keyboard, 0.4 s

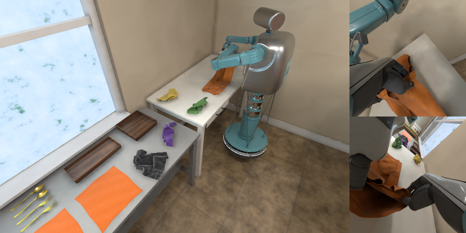R 448 803 1795, 0 100 0, -81 0 -59, 0, tips 17 44 122, 21 58 125, 4 50 122. L 549 802 1711, 0 100 1, -34 1 -94, 0, tips 16 -42 122, 21 -57 125, 4 -54 124. Base. Camera 1759, -3 65 76, 100 4 0

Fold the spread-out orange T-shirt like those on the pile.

R> a21 r22 s29 L> a21 r23 s28
